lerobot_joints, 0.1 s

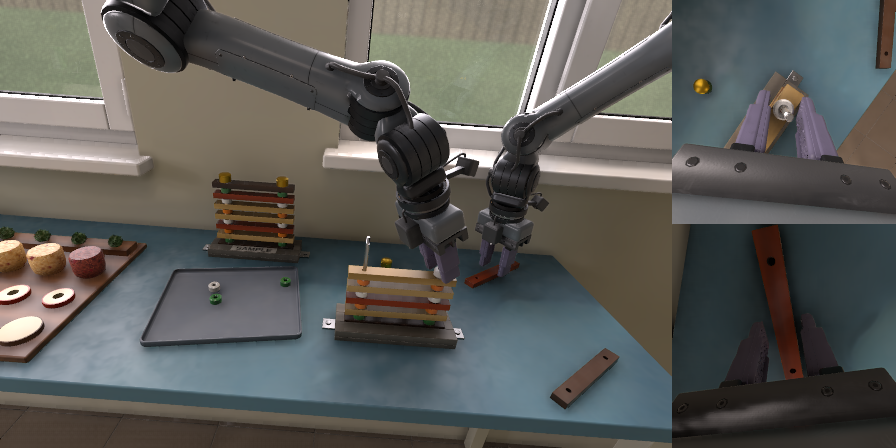R joints 69 26 -123 73 -47 -15 15, 470 -241 30, 8 -11 -99, -82 -57 0, 36. L joints 54 22 -105 112 -39 -47 -92, 276 -57 138, 19 -40 -90, -90 -43 0, 30. Torso joints 555. Base. Camera -188 110 429, 89 0 -45, 4 -100 6
{"right_j1.pos": 68.8, "right_j2.pos": 25.8, "right_j3.pos": -122.9, "right_j4.pos": 72.9, "right_j5.pos": -46.6, "right_j6.pos": -14.8, "right_j7.pos": 15.3, "right_grip.pos": 38, "left_j1.pos": 53.5, "left_j2.pos": 22.3, "left_j3.pos": -105.2, "left_j4.pos": 111.8, "left_j5.pos": -38.7, "left_j6.pos": -47.1, "left_j7.pos": -92.3, "left_grip.pos": 31, "t1.pos": 555.3, "forward.pos": 0.0, "left.pos": 0.0, "turn_left.pos": 0.0}

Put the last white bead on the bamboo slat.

{"right_j1.pos": 68.9, "right_j2.pos": 25.7, "right_j3.pos": -122.9, "right_j4.pos": 72.8, "right_j5.pos": -46.6, "right_j6.pos": -14.8, "right_j7.pos": 15.3, "right_grip.pos": 38, "left_j1.pos": 54.5, "left_j2.pos": 22.4, "left_j3.pos": -103.2, "left_j4.pos": 114.3, "left_j5.pos": -43.5, "left_j6.pos": -47.6, "left_j7.pos": -88.2, "left_grip.pos": 31, "t1.pos": 555.4, "forward.pos": 0.0, "left.pos": 0.1, "turn_left.pos": 0.0}
